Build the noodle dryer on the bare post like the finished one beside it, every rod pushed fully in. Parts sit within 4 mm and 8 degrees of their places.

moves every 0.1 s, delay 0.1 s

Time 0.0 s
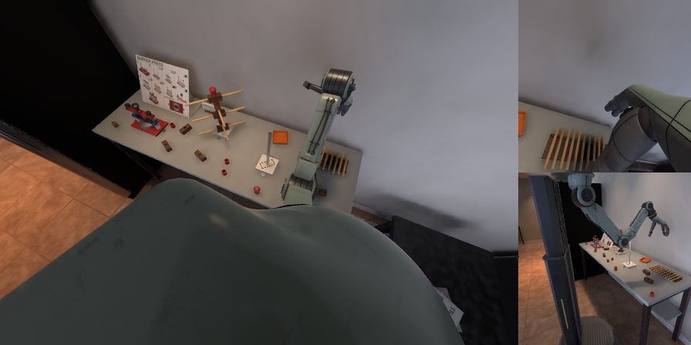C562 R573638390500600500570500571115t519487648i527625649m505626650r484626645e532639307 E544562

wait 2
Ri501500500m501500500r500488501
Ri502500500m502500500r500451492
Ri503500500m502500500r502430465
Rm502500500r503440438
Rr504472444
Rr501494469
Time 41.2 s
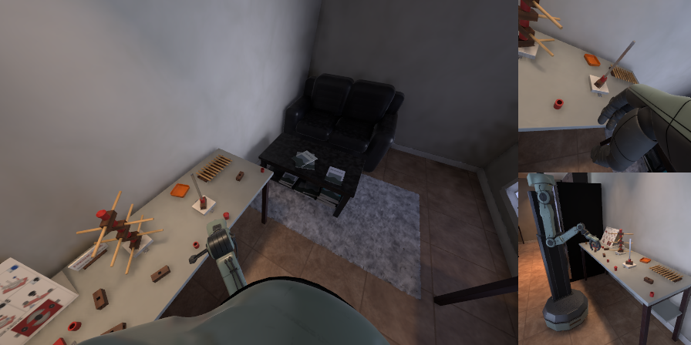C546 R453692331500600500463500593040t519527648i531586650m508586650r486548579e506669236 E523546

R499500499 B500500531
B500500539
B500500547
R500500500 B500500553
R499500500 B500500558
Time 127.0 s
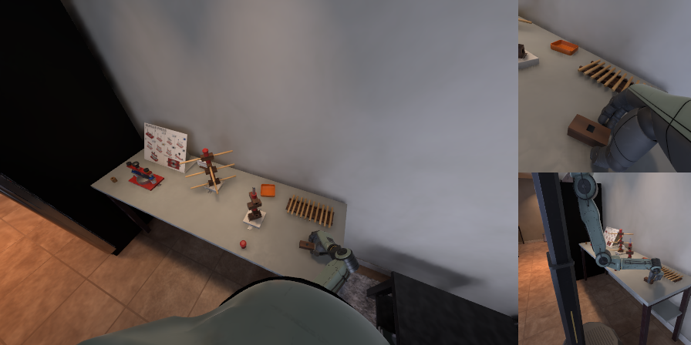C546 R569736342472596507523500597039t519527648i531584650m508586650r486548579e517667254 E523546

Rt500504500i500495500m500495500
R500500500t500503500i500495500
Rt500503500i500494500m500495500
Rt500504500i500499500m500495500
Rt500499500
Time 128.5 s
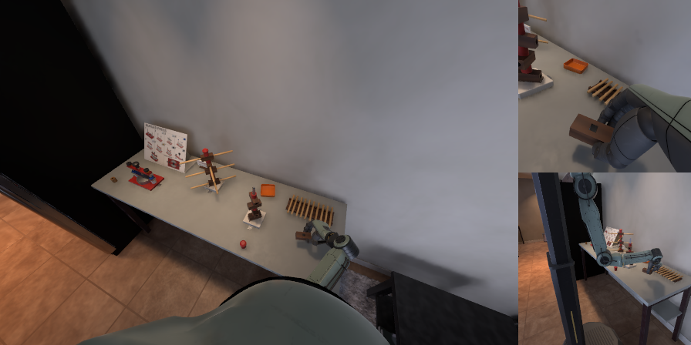C546 R560717350468594505512499599026t519532648i531577650m508578649r486549572e517667256 E523546

R464454523501489504500
R463455524501489504500r500501497
R463455524502489503500
R463455525502489502500
R463455525502489501500r500501499
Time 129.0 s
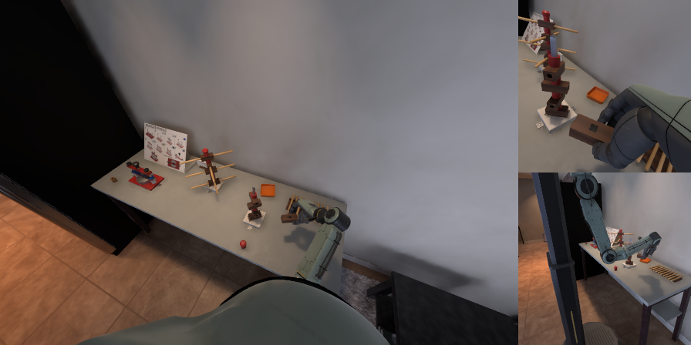C546 R540692362463593501492496600026t519532648i531577650m508578649r486550568e519665264 E523546

R462456525503490500500
R462456525503491500500
R461457525502491500500
R460458525502491500500
R458460524502492499500
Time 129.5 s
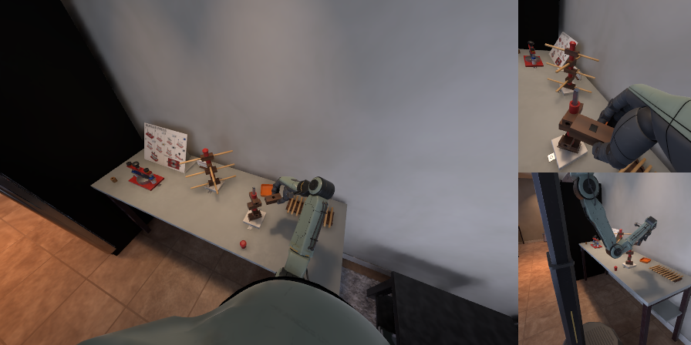C546 R519668376464593498474492596026t519532648i531577650m508578649r486551567e521660280 E523546

R457463523501493498500
R460473521498495496500
R468486518496497495500
R479498513496498496500
R490507507497500498500
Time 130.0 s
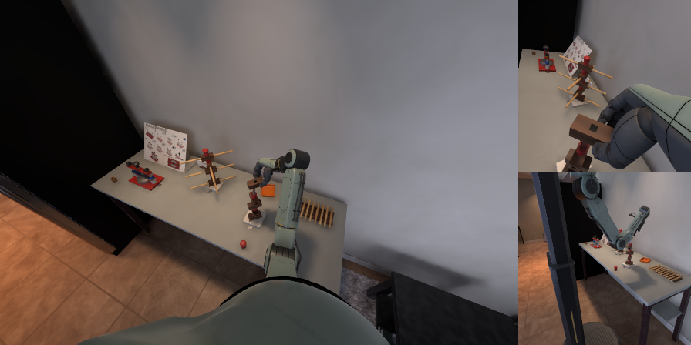C546 R499654388472595491464498593026t519532648i531577650m508578649r486551567e516652298 E523546

R497508502
hold
R500500499501500500500
R500500500
hold
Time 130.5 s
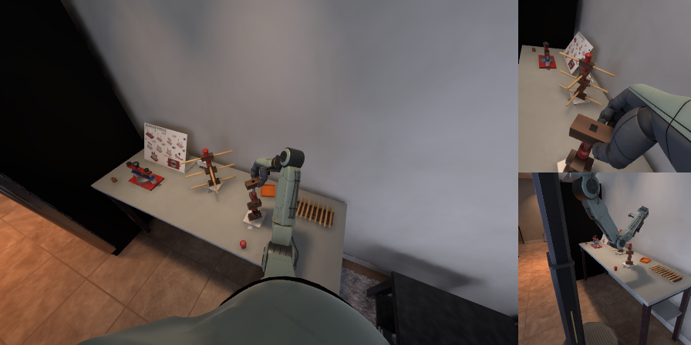C546 R497656389473596490464500593026t519532648i531577650m508578649r486551567e514652299 E523546

R501503500500501500500
R502508500500503501500
R501511500500503501500
R501511500
R500511500
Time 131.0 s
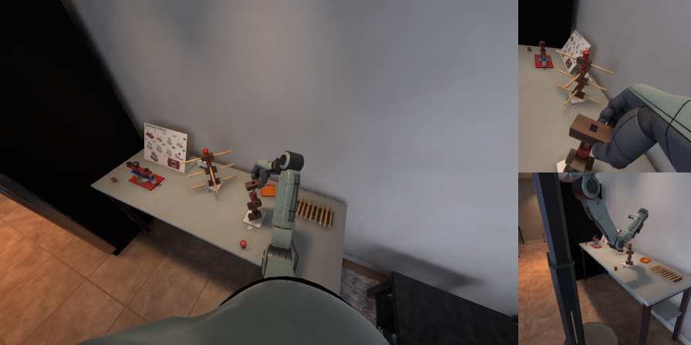C546 R498660389472595490467500594026t519532648i531577650m508578649r486551567e514653297 E523546

R500512500
R500509500t504521495
hold
hold
hold
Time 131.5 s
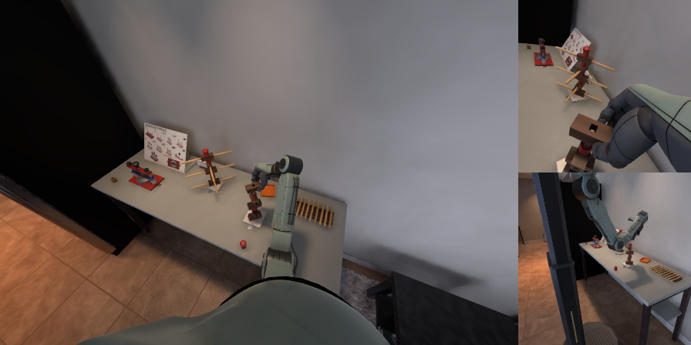C546 R498664389472595490467500594026t520532649i531577650m508578649r486551567e514654295 E523546

R500511500
R501523500t502516496i499491498m499493498
R501523499t501506499i500497499m500498499
R500515499t500499500i500501500m500501500
R500507500
